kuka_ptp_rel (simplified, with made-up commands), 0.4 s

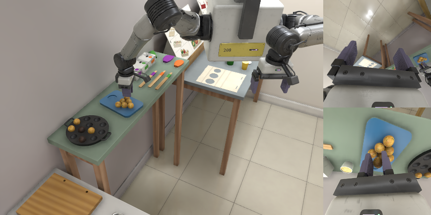R joints 125 17 121 132 -92 -38 -39, 208 -530 1008, 1 -1 -100, 99 -16 1, 24. L joints 114 14 -97 90 114 -89 75, 493 -12 1230, 0 0 -100, 0 -100 0, 94. Torso joints 549. Base. Camera 1282 -386 1793, -77 1 -63, 1 100 0

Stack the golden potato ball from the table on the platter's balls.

R: PTP_REL {A1 -1.08, A2 1.10, A3 1.48, A4 -0.27, A5 2.57, A6 0.70, A7 -2.58}
R: GRIP(23.2)
